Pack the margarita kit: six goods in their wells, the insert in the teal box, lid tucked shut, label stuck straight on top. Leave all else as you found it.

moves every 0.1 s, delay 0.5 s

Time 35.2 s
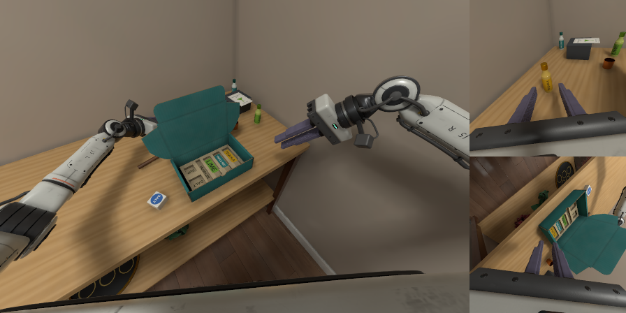C550 R533590337438574524425434510022e624556266 L427613399540543581590500456055e396579269 E496550

L507507515500499500500
L505505509
hold
hold
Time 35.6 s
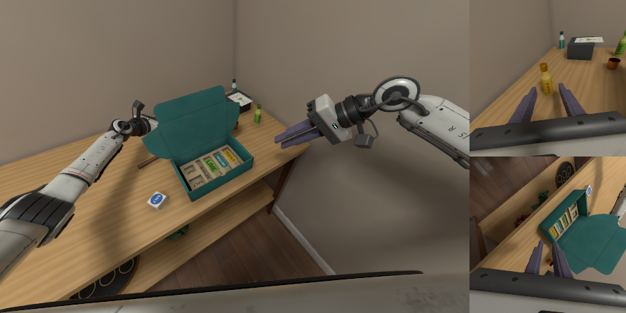C550 R533590337438574524425434510022e624556266 L430616405540542581590500456055e404578275 E496550

L499500500500500500469
hold
L500500500
hold
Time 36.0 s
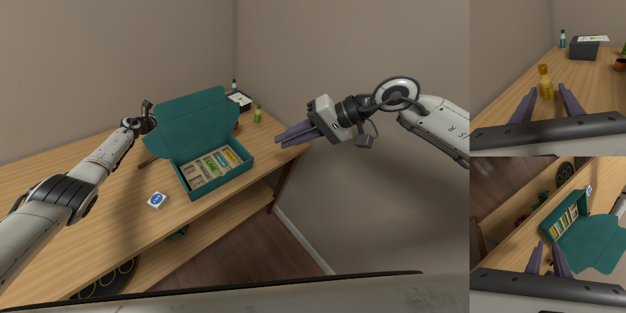C550 R533590337438574524425434510022e623556266 L433619411540542582590500456055e413575282 E496550

hold
hold
hold
L500501500500500500493
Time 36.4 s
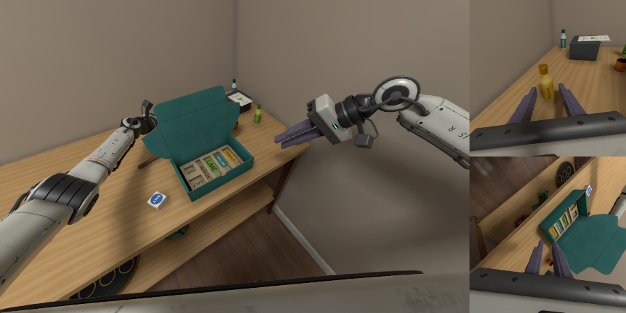C550 R533590337438574524425434510022e624556266 L433619411540542582590500456055e413574283 E496550

L500501500500500500504
hold
hold
hold
hold
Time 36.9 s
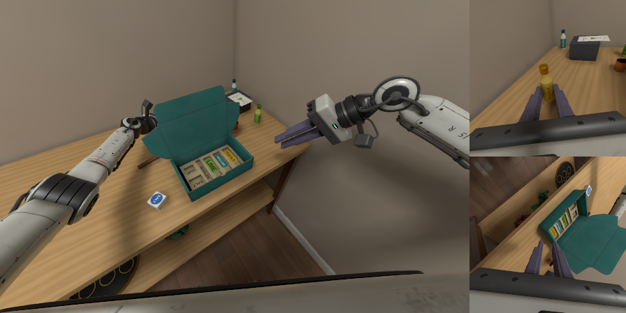C550 R533590337438574524425434510022e624556266 L433619411540542582590500456029e413574283 E496550

L500483499502503506500
L501464498505507513500
L505450494509513520500
L510445490512518525500e476488494
L513444486515521527500
L515443483517523527500
L518444479518523526500
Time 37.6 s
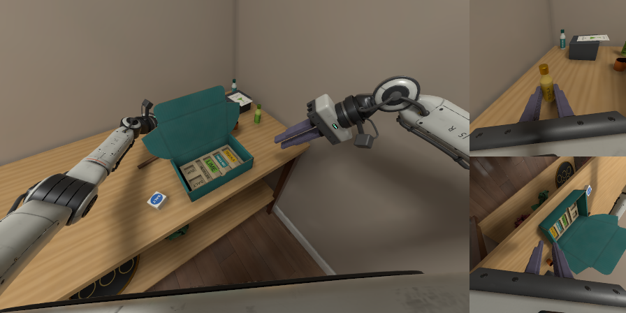C550 R533590337438574524425434510022e624556266 L433616411540542582589504455029e411575282 E496550

L521444476519523525500
L524447472519522525500
L527450468519520524500
L530455464517517523500
